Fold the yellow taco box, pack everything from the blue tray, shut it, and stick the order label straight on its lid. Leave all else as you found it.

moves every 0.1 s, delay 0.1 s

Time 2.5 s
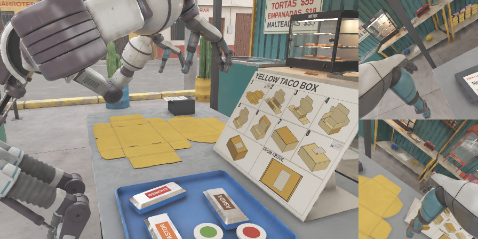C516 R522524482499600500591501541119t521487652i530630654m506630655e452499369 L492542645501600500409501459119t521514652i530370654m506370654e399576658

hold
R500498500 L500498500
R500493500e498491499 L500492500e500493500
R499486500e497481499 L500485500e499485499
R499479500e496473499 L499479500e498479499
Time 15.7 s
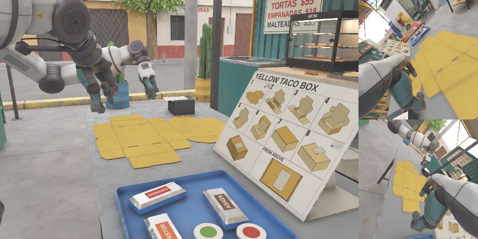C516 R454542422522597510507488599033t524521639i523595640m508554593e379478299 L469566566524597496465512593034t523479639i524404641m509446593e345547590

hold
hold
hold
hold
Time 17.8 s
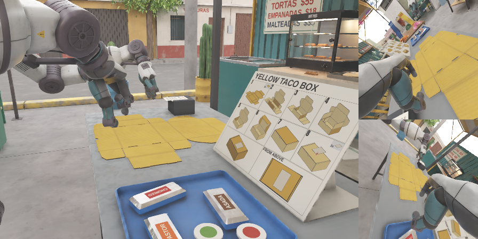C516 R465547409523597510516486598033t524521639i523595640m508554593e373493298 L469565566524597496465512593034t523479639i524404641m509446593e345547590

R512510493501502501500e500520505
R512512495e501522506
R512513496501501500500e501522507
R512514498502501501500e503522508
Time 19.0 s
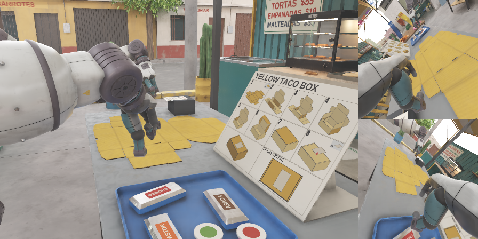C516 R481565412518597517516480597033t524521639i523595640m508554593e380522311 L469566566524597496465512593034t523479639i524404641m509446593e345547590

R512511523501496500500
R511510524501495500500e519515520
R511508526501495500500e520511520
R511506528501495500500e521511521
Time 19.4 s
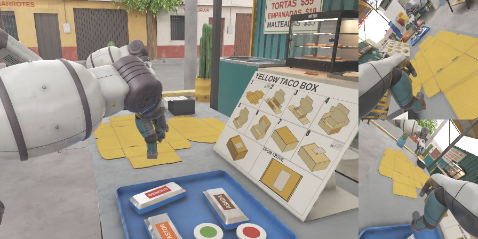C516 R486570422516597520510479597033t524521639i523595640m508554593e388530320 L469566566524597496465512593034t523479639i524404641m509446593e345547590

R511506529501494500500e522510523
R510505529500494500500e522508523
R510501530500494499500e523506523
R509501531500494499500e523505523
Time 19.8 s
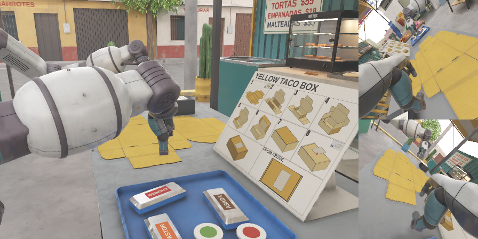C516 R491572434513597522501478597033t524521639i523595640m508554593e398534330 L469565566524597496465512593034t523479639i524404641m509446593e345547590

R509500530500494499500e523502523
R508498530499493499500e522500523
R508497529499493498500e522499523
R507497528499494498500e521498522
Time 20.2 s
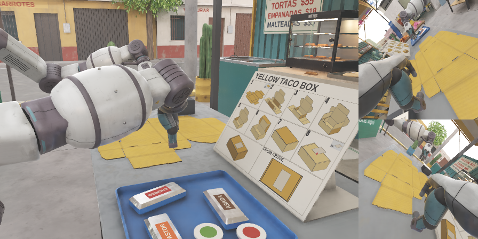C516 R494572448512597523491478597033t524521639i523595640m508554593e408536340 L469565566524597496465512593034t523479639i524404641m509446593e345547590

R506496527499494498500e520497521
R506495526499494498500e519496520
R505494525498494498500e518495520
R505494522498495498500e517494518
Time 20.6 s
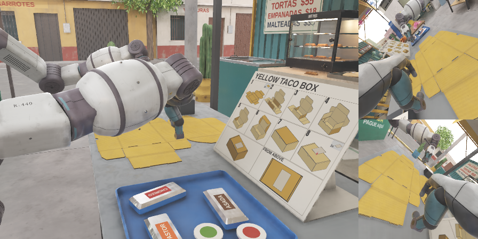C516 R498571460513597522481480596033t524521639i523595640m508554593e417534350 L469566566524597496465512593034t523479639i524404641m509446593e345547590

R505494520499495499500e515494517
R504495518499496499500e514494516
R504494517498496498500e512493514
R503494515498496498500e511494513
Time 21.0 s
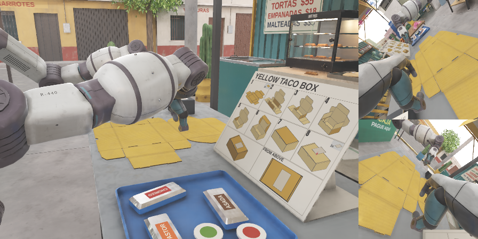C516 R500568469513597521473483595033t524521639i523595640m508554593e424532357 L469566566524597496465512593034t523479639i524404641m509446593e345547590

R503495513499497498500e510494511
R502496511499497499500e508495509
R502496510499498499500e507496508
R502497508499498499500e506496506
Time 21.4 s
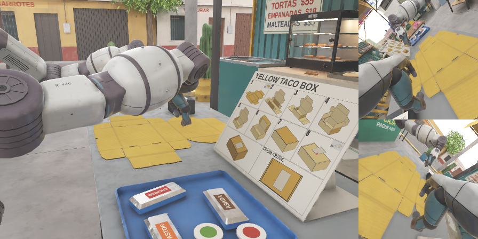C516 R501566475515597519467486594033t524521639i523595640m508554593e428529362 L469566566524597496465512593034t523479639i524404641m509446593e345547590

R501498505
R501497503
hold
hold
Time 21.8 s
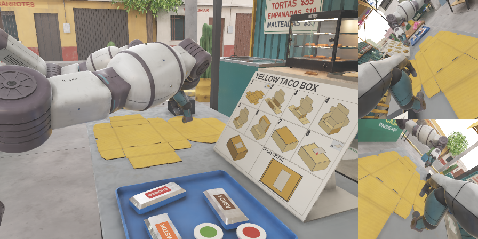C516 R502565478515597518466488593033t524521639i523595640m508554593e430528365 L469566566524597496465512593034t523479639i524404641m509446593e345547590

hold
hold
hold
R501501501
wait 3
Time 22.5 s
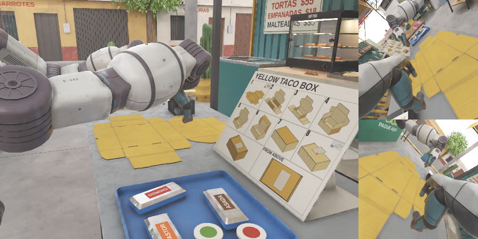C516 R502565478515597519466488593033t524521639i523595640m508554593e431528365 L469566566524597496465512593034t523479639i524404641m509446593e345547590

R500515502498499505500 L503514498498501505500
R501530503496498510500 L506529496496502510500
R502538504495499512500 L508537495495502512500
R503536504496499510500 L507536495496502511500
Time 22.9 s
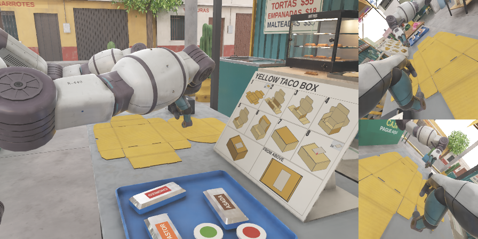C516 R501572478508598516465488593033t524521639i523595640m508554593e432530369 L470572565517598493466513593034t523479639i524404641m509446593e349547588

R500533503497499507500 L504532495498502508500
R499529503498500503500 L502528496499501504500
R499523502499500501500e499504507 L501523497
R499517501 L500518499
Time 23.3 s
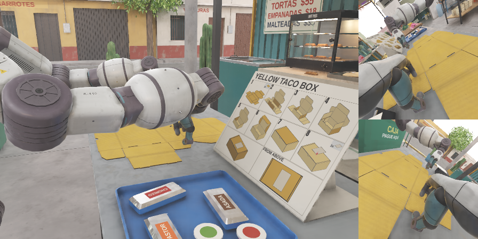C516 R502586480496599512466488593033t524521639i523595640m508554593e433534378 L472586563504599488467513593034t523479639i524404641m509446593e356547582

R500509501 L500509499
L499506499
Lt500501502
hold
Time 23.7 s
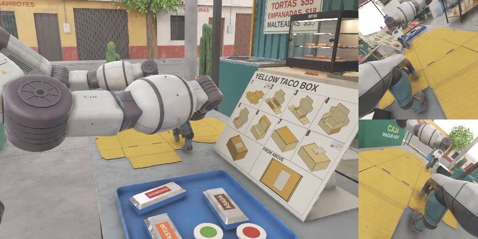C516 R501591480496599511465488593033t524521638i523595640m508554593e432534379 L472590563504599489466512593033t523478637i524404641m509446593e356548581

Lt501502502
Rt499499501
R501501500
R502501500 Lt501503503
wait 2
Rt500498500
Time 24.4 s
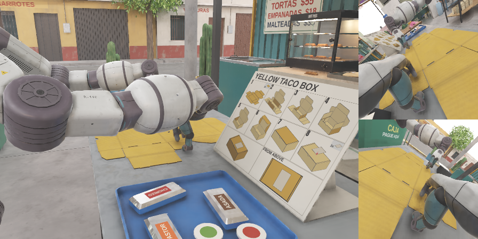C516 R501591480496599511466488593033t523521639i523595640m508554593e432534379 L472590563504599489466512593033t523479638i524404641m509446593e356548582

Lt501503502
R500502503 L501506497
R498503508 L503506493t501504502
R497504511 L504505489
R497504512 L504505487
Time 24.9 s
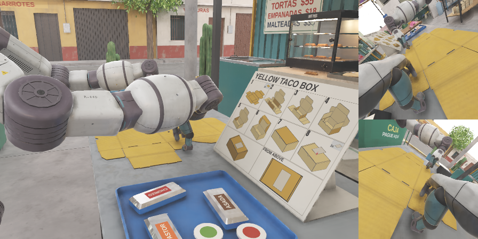C516 R501591481496599511466488593035t523520639i523595640m508554593e432534380 L472589562504599490466511593035t523481639i524404641m509446593e356548581

R497505509t501500501 L504506490t501501501
R498505506 L503506493t501499501
R499504505 L501506495t500496500
R499502504t501504499 L501504496t500495499
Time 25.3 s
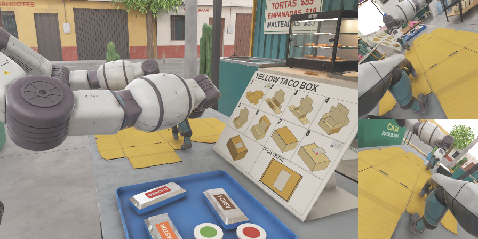C516 R500591483497599510466489593037t523517640i523595640m508554593e433535381 L473589559504599490466511593039t524485641i524404641m509446593e357548580

R499500503 L501502497t500494498
R499498502t500506498 L501499497t500493498
R499497502t500506498 L500498496t499493497
Rt499506498 L500498496t499493497
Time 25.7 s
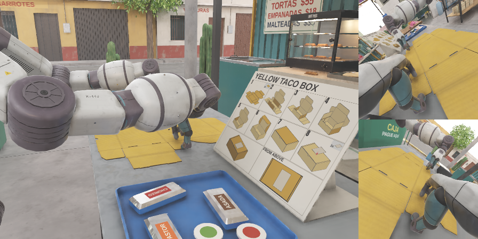C516 R500590483496599510466489593037t524517640i523595640m508554593e433535381 L473588559504599490466511593038t524483641i524404641m509446593e357548581

Rt499506497 Lt499493496
R498499504t499507497 L501499496t499492496
Lt498492496
Rt498508496
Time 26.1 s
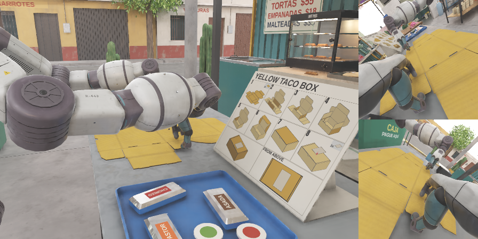C516 R500590483496599511466489593036t524518640i523595640m508554593e433534381 L473588560504599489466512593036t524482640i524404641m509446593e357548581

R498499505 Lt498492496
R498493506t498508496 L502494493
R497487508t498508496 L503487492t498492496
R496483510t498509496 L503483490
